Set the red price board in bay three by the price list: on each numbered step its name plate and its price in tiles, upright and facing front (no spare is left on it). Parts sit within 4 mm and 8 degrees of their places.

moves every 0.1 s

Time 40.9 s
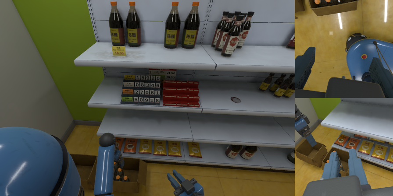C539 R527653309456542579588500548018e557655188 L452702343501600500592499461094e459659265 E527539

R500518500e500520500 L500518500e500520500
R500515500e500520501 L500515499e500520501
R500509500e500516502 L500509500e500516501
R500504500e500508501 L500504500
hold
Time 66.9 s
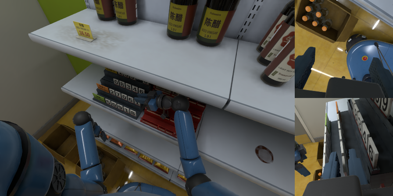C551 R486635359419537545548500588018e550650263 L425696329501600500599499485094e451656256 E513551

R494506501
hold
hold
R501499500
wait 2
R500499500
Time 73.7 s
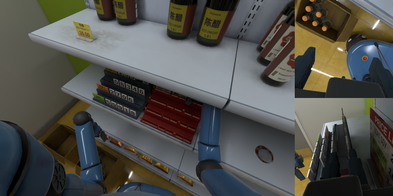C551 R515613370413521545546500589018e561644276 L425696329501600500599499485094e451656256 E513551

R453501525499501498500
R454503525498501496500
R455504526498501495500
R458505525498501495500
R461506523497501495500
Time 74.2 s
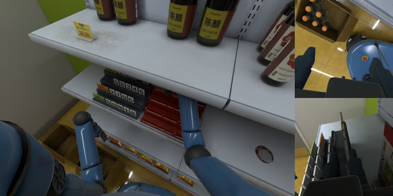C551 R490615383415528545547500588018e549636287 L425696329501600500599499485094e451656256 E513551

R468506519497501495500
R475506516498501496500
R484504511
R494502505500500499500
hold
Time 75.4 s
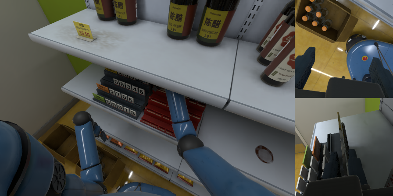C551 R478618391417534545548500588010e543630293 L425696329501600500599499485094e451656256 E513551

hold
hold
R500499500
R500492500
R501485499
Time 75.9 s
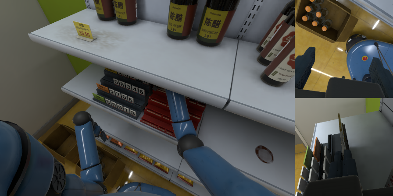C551 R478616391417534545548500588003e543630293 L425696329501600500599499485094e451656256 E513551

R508485493
R516489487501500502500
R524493481502500503500
R530495477502500504500
R535498473502499504500
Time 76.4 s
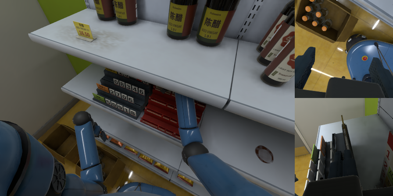C551 R490611381416529546548500588003e548635288 L425696329501600500599499485094e451656256 E513551

R539500471502499504500
R542502471502499504500
R544503471502499503500
R545503471501499502500
R546503472
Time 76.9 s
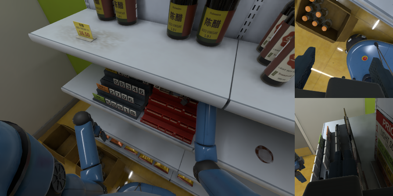C551 R514612365414523546548500588003e559645275 L425696329501600500599499485094e451656256 E513551

R546503473
R546503475499499498500
R546502477498499497500
R547501479497499496500
R545500482497499495500
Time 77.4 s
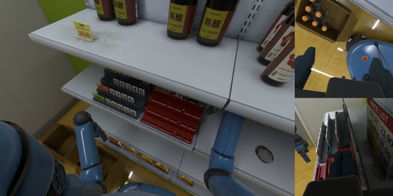C551 R540613353415529545547500588003e568647268 L425696329501600500599499485094e451656256 E513551

R541500486498499495500
R534500491498499495500
R528500497498499496500
R518499504
R509499508500500500500
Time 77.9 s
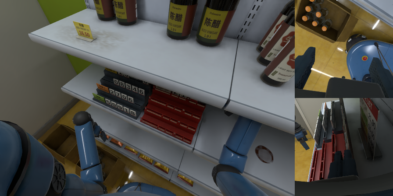C551 R554613351417535543546500589003e576645270 L425696329501600500599499485094e451656256 E513551

hold
hold
R500500500
hold
R500501500
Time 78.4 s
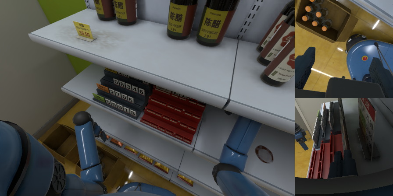C551 R555613352417535543546500589003e577644271 L425696329501600500599499485094e451656256 E513551

R500505500
R500509500500500501500
R500510500
R500509500
R500505500
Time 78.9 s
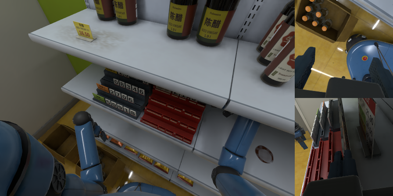C551 R555618352416534543546500589003e576645269 L425696329501600500599499485094e451656256 E513551

hold
hold
R500500500500500500515
hold
hold
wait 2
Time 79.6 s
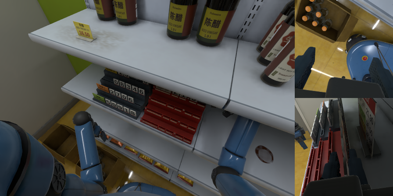C551 R555618352416534543546500589018e576646269 L425696329501600500599499485094e451656256 E513551

hold
R496498501
R489496505501500501500
R481493509501500503500
R473492511502501504500
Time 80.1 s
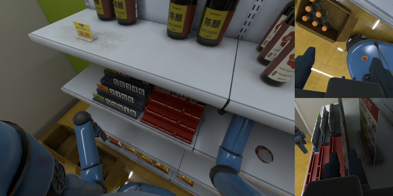C551 R549616355415531544546500589018e574645270 L425696329501600500599499485094e451656256 E513551

R468493513502501504500
R463494515502500504500
R460495517502500504500
R458497519502501503500
R457499521
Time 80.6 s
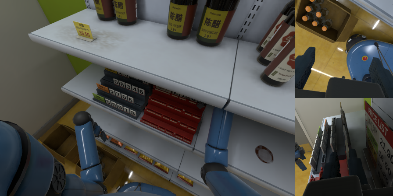C551 R527614364414524545547500588018e566645272 L425696329501600500599499485094e451656256 E513551

R457500522
R458501523499501499500
R459503522498501497500
R463505521498501496500
R467507520498501496500
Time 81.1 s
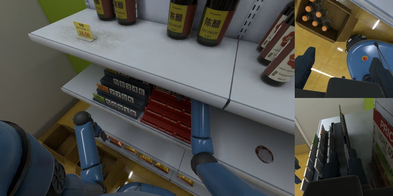C551 R505615376416529545547500588018e557641280 L425696329501600500599499485094e451656256 E513551

R472507517498501496500
R478506514498501496500
R486504510498500497500
R494501505
hold
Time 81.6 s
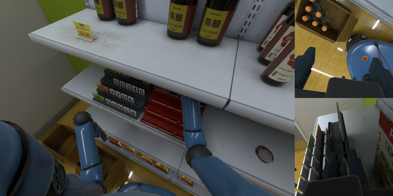C551 R496618381417534545548501588018e552637286 L425696329501600500599499485094e451656256 E513551

hold
R501500499
hold
R500500500500501500481
hold
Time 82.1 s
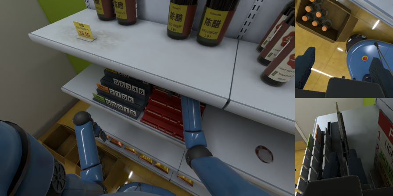C551 R496618381418534545549501587018e552637286 L425696329501600500599499485094e451656256 E513551

hold
hold
hold
hold
R500495500
R500488500
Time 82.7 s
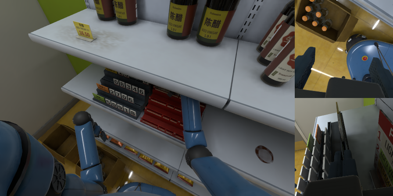C551 R496618381418534545548501588003e552637286 L425696329501600500599499485094e451656256 E513551

R504484496501500501500
R511487489502500502500
R517493482502500503500
R524496478503500505500
R530499474503499505500
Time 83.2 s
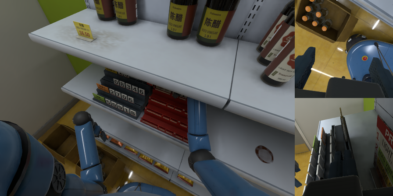C551 R503612375416529547549500587003e555640282 L425696329501600500599499485094e451656256 E513551

R535501472502499505500
R538502470502499504500
R541502469
R543502470
R544502471499499499500
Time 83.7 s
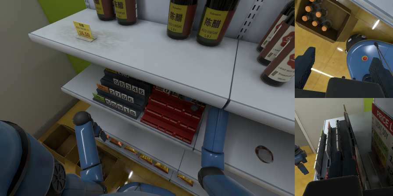C551 R525613358415523547548500588003e564648268 L425696329501600500599499485094e451656256 E513551

R544501473498499498500
R545501476498499497500
R544501479498499496500
R542501482498499495500
R539500487498499495500
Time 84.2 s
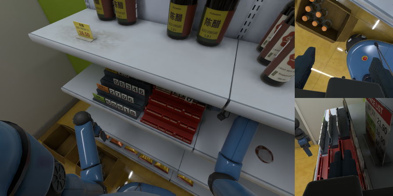C551 R549613346416529545547500588003e573648264 L425696329501600500599499485094e451656256 E513551

R535500494497499496500
R529500501
R522500509499500499500
R515500510500500499500
hold
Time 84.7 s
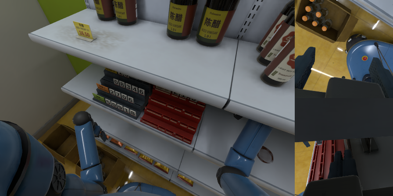C551 R563613347416534543546500589003e580644269 L425696329501600500599499485094e451656256 E513551

hold
hold
R500499500
R500502500
R500507500
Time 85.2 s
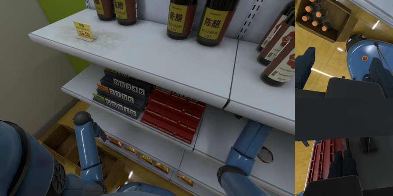C551 R564614347417534543546500589003e580644269 L425696329501600500599499485094e451656256 E513551

R500510500
R500510500
R500507500
hold
hold
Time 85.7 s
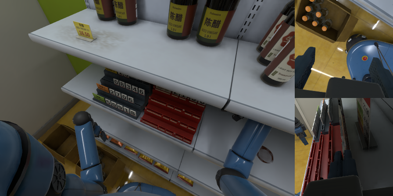C551 R564618347417534543546500589003e579646267 L425696329501600500599499485094e451656256 E513551

hold
R500500500500500500515
hold
hold
hold
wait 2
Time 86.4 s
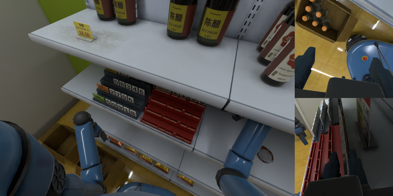C551 R564618347417534543546500589018e579646267 L425696329501600500599499485094e451656256 E513551

R495498502
R487494506500500501500
R477492510501500502500
R469492513502500502500
R462493513502500502500
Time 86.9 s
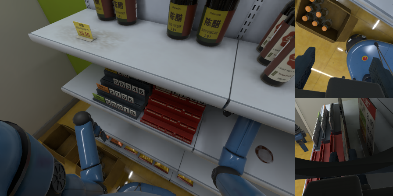C551 R552615352416531544546500589018e576645269 L425696329501600500599499485094e451656256 E513551

R456495511502500502500
R452498510502500502500
R449501509
R448503508
R449505507
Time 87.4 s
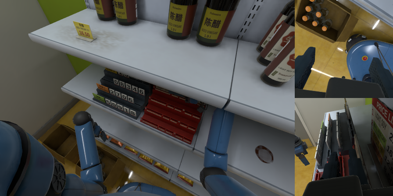C551 R525615357415529544546499589018e565647269 L425696329501600500599499485094e451656256 E513551

R448507506500501499500
R448509506500501498500
R448510505500500497500
R449511505499500496500
R449511506498501496500
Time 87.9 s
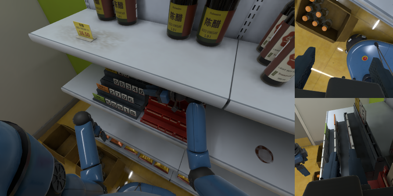C551 R496620360417533544546497589018e554647269 L425696329501600500599499485094e451656256 E513551

R449512506498501495500
R449514506498500494500
R449514506498500495500
R449515506498501495500
R450516506498501495500
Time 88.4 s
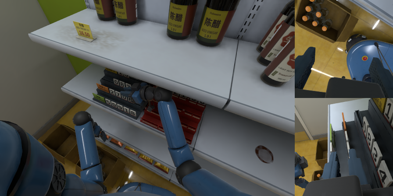C551 R467628364421543544547496588018e541644273 L425696329501600500599499485094e451656256 E513551

R450517507498501495500
R450517508499501496500
R451518509499500497500
R453519510499500497500
R457518511
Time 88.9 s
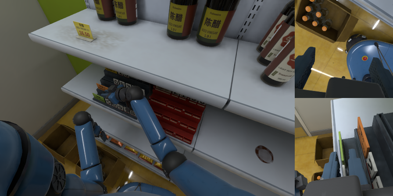C551 R440638368424549543547495588018e527636279 L425696329501600500599499485094e451656256 E513551

R462518512
R469517513501501501500
R476515512
R486510509501500501500
R495504504
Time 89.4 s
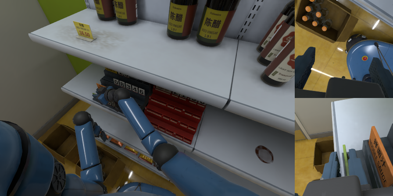C551 R427646374423547544547495588018e519628284 L425696329501600500599499485094e451656256 E513551

hold
hold
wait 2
R500500500500500500481
hold
hold
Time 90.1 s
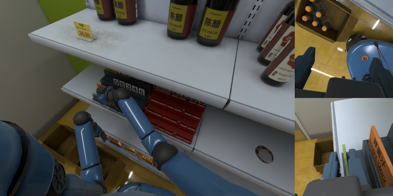C551 R427646374423547544547495588018e519628284 L425696329501600500599499485094e451656256 E513551

hold
hold
hold
R500498500
R500492501
